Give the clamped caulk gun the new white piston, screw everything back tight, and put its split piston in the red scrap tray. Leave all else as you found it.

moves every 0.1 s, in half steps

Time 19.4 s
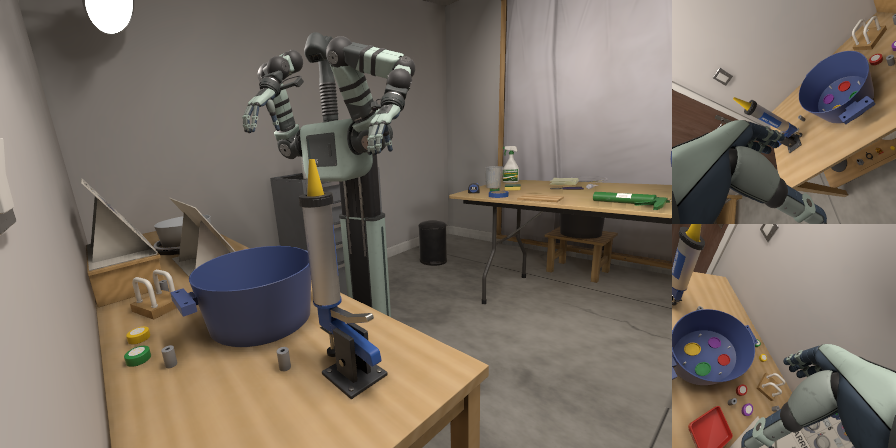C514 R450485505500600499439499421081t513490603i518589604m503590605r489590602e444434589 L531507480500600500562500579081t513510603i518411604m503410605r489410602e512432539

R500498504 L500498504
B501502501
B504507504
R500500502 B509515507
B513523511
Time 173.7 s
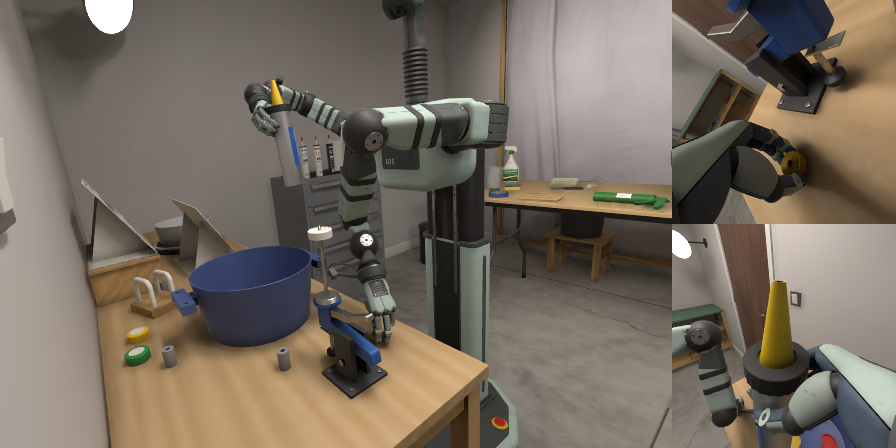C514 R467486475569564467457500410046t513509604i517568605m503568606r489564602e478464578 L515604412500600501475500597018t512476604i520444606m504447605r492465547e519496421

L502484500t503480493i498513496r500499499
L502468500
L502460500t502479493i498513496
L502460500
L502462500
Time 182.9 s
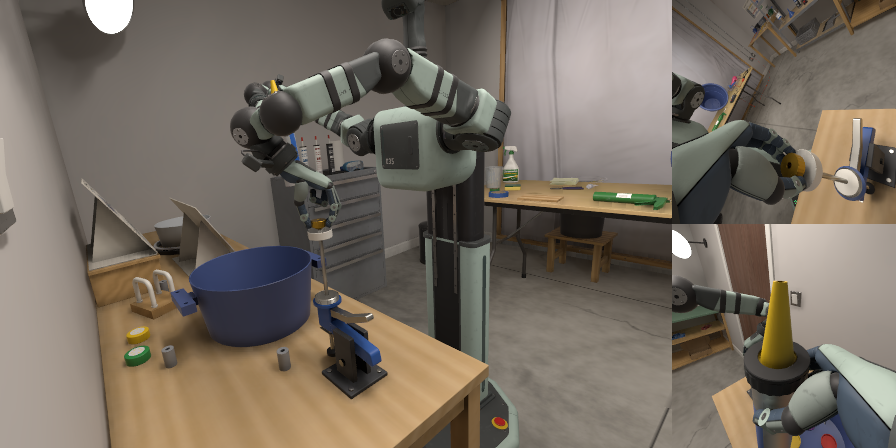C514 R467486475569564467457500410046t513509604i517567605m503568605r489564602e478464578 L491534397500600500401500485022t511479605i520444605m505445605r492464547e529469413

L504500496498410500500t501500500i500499500
L506500498500392500500t501502500i500497500m500498500
L504498500500390500500t502506500i500494500m500494500r500501502
Rt500523496i500488499 L502498502500390498500t501508500i500492500m500490499r500502505
L502498502500390498500t501505500i500495500m500491499r500502506
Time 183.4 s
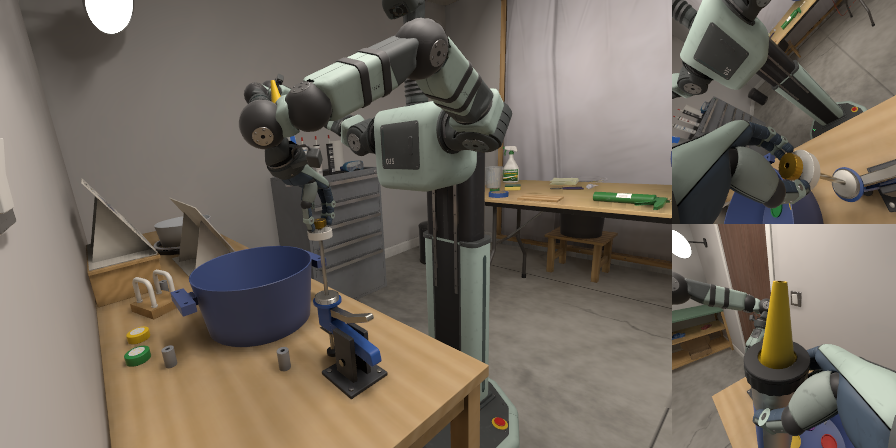C514 R467486475569564467457500410046t513509604i517568605m503568605r489564602e478464579 L491534397501600500460500408037t512485605i520436605m505436605r492466550e541466400

L504498502498392500500m500496500r500501505
L504498500498392500500m500500501r500500504
L504498500500394502500
L504498500500392502500e583466483
L502500502500392500500m500501500
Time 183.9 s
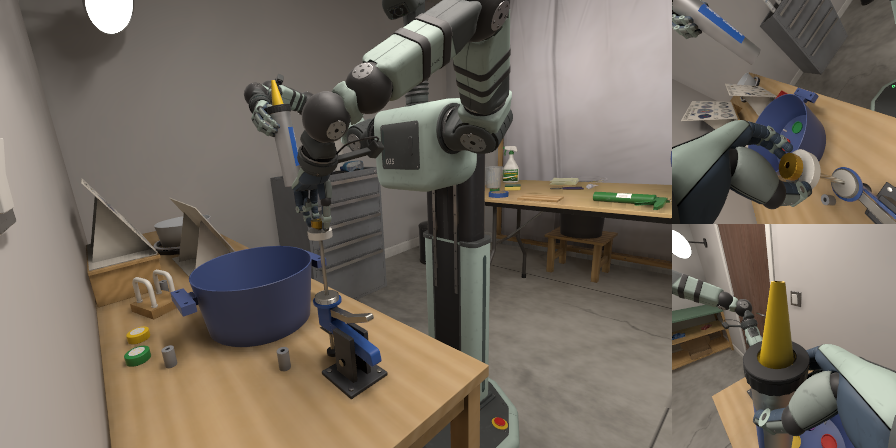C514 R467486475569564467457500410046t513509604i517567606m503568605r489564602e478464579 L491534397501600500556500417039t513486605i520435605m505434606r492466555e563455394

L502500502498392500500
L500498502498390500500
L502498502498390500500
L502498500498392500500e510468529
L500496500498390500500
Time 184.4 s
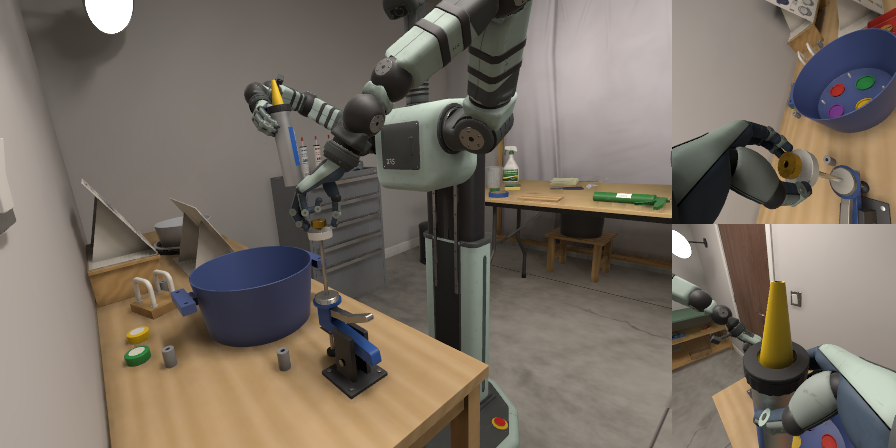C514 R467486475569564467457500410046t513509604i517567606m503568605r489564602e478464578 L491534397501600501600499505039t513486605i520435605m505435605r492466555e574446398

L500496500498392500500
L500498500498392500500
L500498500498392502500
L500498500498392500500
L502498500498388500500
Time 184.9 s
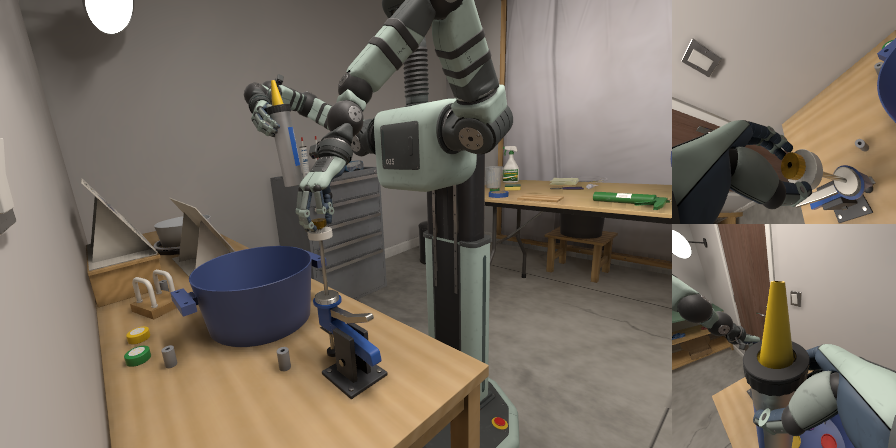C514 R467486475569564467457500410046t513509604i517567606m503568605r489564602e478464578 L491534397500600500550499587039t513486605i520435605m505435605r492466555e557438419

Rt499523496i500488498m501491497 L502498500498388500500
L502498500500390500500
L502500498500390500500
L502500498498390500500
L504500500498398500500
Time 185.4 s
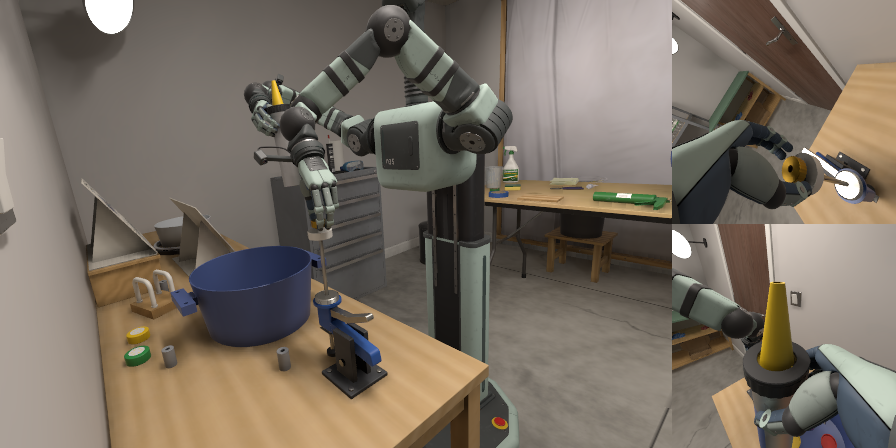C514 R467486475569564467457500410046t511509604i517567605m503568605r489564602e478464578 L490534397500600500451500587039t513486605i520435605m505435605r492466555e535449433

L502500504500438500500
L504500502500478500500
L506498500500496500500
hold
Rt502523496m501491498
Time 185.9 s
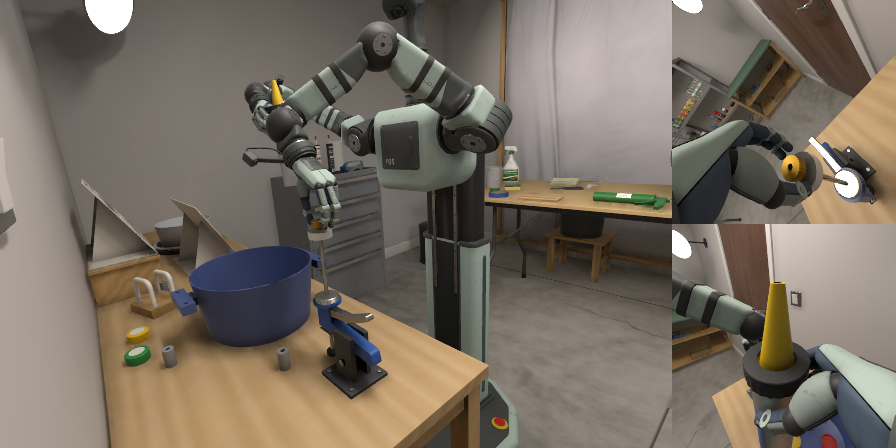C514 R467486475569564467457500410046t511509604i517567605m503568605r489564602e478464578 L491534397500600500436500577039t513486605i520435605m505435605r492466555e529455435

Lt500498500i500502500m500502500
Lt500495500i500505500m500505500
Lt500495500m500505500
Lt500495500i500505500m500505500
Lt500496500i500505500m500505500
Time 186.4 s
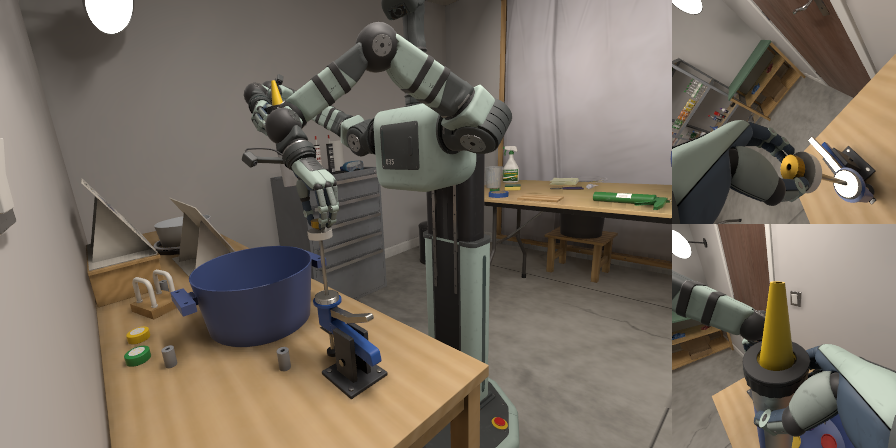C514 R467486475569564467457500410046t512509604i517567605m503568605r489564602e478464578 L490534397500600500436500577027t513481605i520441605m505441605r492466555e529455435

Lt500496500i500505500m500506500
Lt500495500i500505500m500506500
Lt500500499i500505500m500501500
Lt500492498i499503499m500504498
Lt501484496i499506498m500507497r500500498
L504500500500508500500t502477493i499509497m499510496
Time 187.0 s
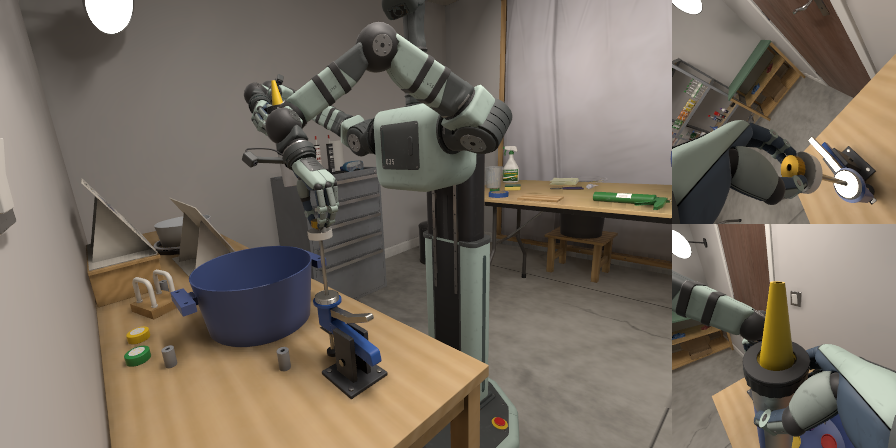C514 R467486475569564467457500410046t512509604i517567605m503568605r489564602e478464578 L490534397500600500437500577021t513478604i520445605m505445605r492466554e529455435

L504500500500546500500i499509497m499510496r500500498
L506500500502586500500i498510497m500512496r500500498
Rt503523496 L506500500502606502500m500512495r500500498
L506500500502610502500t500481494i499508497m500510496r500500498e576448456
L506500500502610502500t499479493i499509497m500510496r500500498
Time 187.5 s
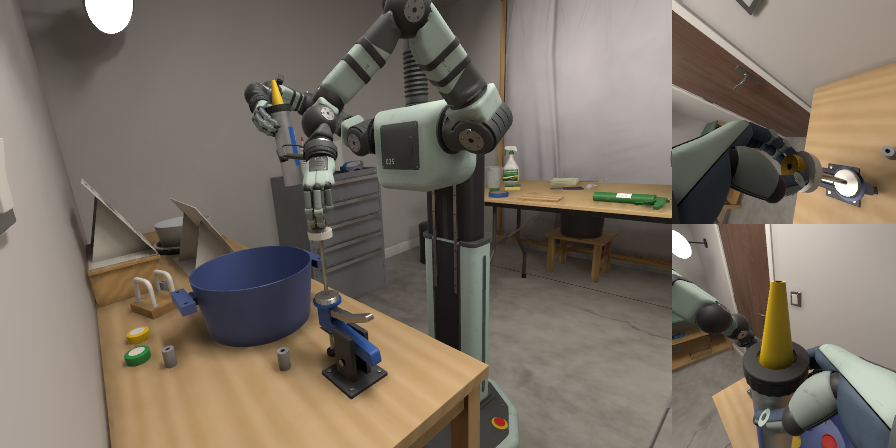C514 R467486475569564467457500410046t513509604i517567605m503568605r489564602e478464578 L490534397500600500514500599019t516477604i520446605m505446605r492466551e544443429

L504502500502610500500t498479493r500500498
L506502500500612500500r500500498
L506502500502610500500t497479493r500499498
L506504500502608500500
L506504500502612500500
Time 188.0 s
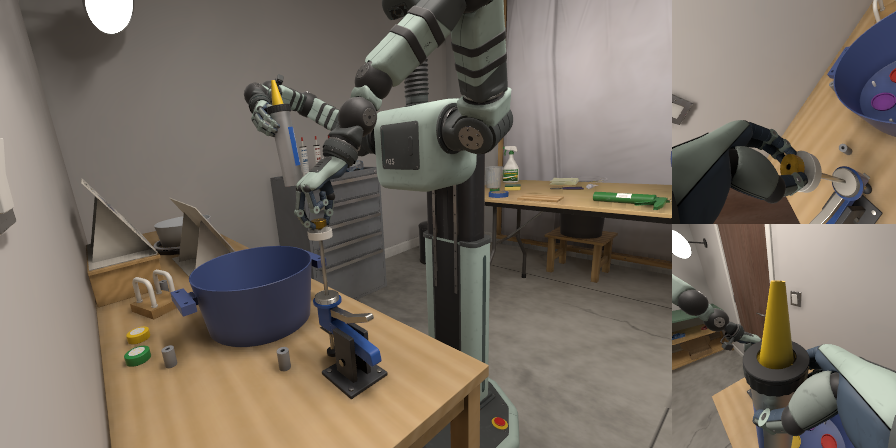C514 R467486475569564467457500410046t513509604i517567605m503568605r489564602e478464578 L490534397501600500592499540019t514477604i520446605m505445605r492465548e567440409

L506504500502612500500t498480493r500499499
L504504500502612500500
L504504498502612502500
L504504498502610502500
L504504498500610500500
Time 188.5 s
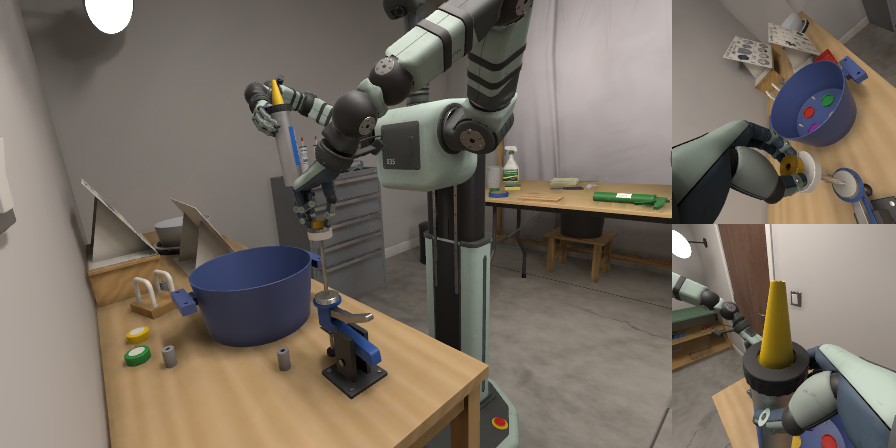C514 R467486475569564467457500410046t513509604i517567605m503568605r489564602e478464578 L491533397500600500582500442019t513477604i520446605m505445605r492464547e572450394

L502504498500612500500
L502504498502610500500
L502502498500612500500
Rt500523496r501497500 L502502498500612500500
L502504498500612500500
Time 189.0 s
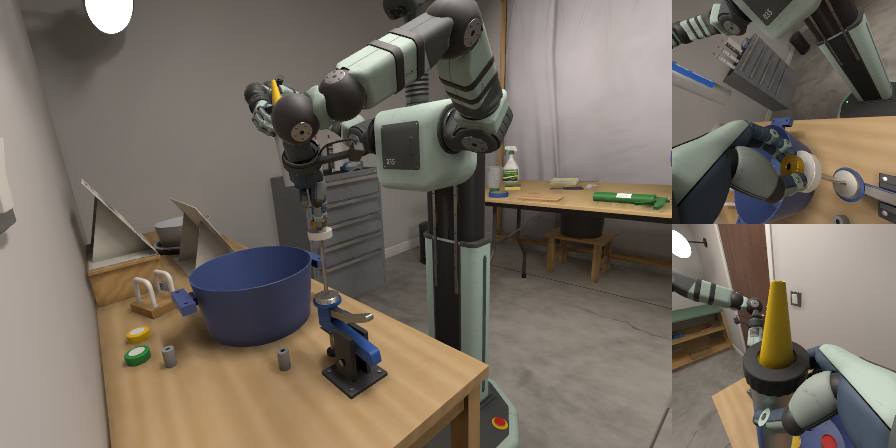C514 R467486475569564467457500410046t513509604i517567605m503568605r489564602e478464578 L491534397500600500493500400019t514477604i520446605m505445605r492464547e553460395

L502502498500610500500
L502502498500610500500
L502502500500612500500e429530550
L502502500498612500500
L504502500498612500500
